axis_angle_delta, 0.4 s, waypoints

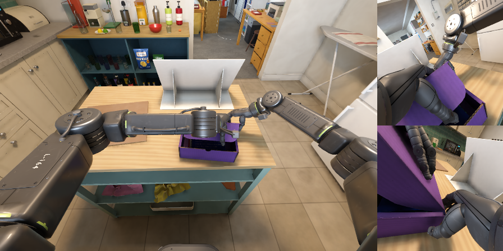R 584 -192 915, -23 26 -94, 61 79 7, 48, tips 13 9 104, 17 70 105, 3 70 105, -11 70 102, -23 72 92. L 499 -140 986, 6 -32 -94, -93 33 -18, 81, tips 14 11 102, 18 -92 103, 3 -93 105, -11 -91 102, -23 -87 86. Base. Head 0 47. Camera 133 -1 1415, 68 0 -73, 0 -100 0

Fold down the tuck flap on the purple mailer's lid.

right position: 0.0 0.1 0.0; rotation: 0.27 0.18 0.95 0.4; gripper: 4.7; thumb: 0.0 0.0 0.0; index: 0.3 -0.3 0.1; middle: 0.0 0.0 0.0; ring: 0.0 0.0 0.0; little: 0.0 0.0 0.0
left position: 0.1 -0.1 -0.3; rotation: -0.27 0.81 -0.52 7.8; gripper: 6.9; thumb: -0.3 -0.4 0.1; index: 0.0 0.6 0.2; middle: 0.1 0.7 0.1; ring: 0.0 0.2 0.0; little: 0.0 -0.1 0.0
base: 0.0 0.0 0.0
